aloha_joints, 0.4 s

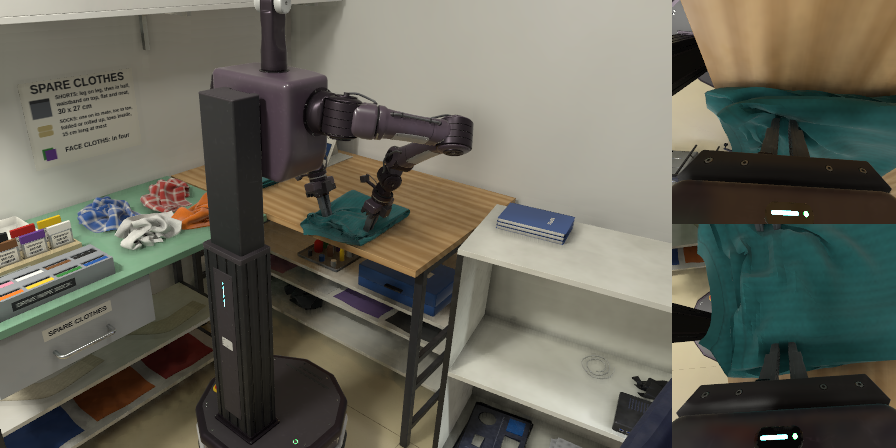R joints 79 47 -116 110 -42 -8 56, 379 -103 832, 0 34 -94, 100 0 0, 12. L joints 76 44 -113 110 -44 -11 58, 372 79 831, 0 -34 -94, 100 0 0, 13. Torso joints 790. Base. Camera -1009 -1102 1661, 70 57 -43, 64 -77 2
[1.324, 0.762, -1.964, 1.918, -0.776, -0.184, 1.018, 0.11, 1.379, 0.813, -2.028, 1.920, -0.739, -0.141, 0.982, 0.11, 0.790, 0.000, 0.000, 0.000]

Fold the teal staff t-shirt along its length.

[1.306, 0.753, -1.969, 1.896, -0.761, -0.186, 1.003, 0.11, 1.362, 0.802, -2.031, 1.897, -0.726, -0.140, 0.968, 0.11, 0.790, 0.000, 0.000, 0.000]
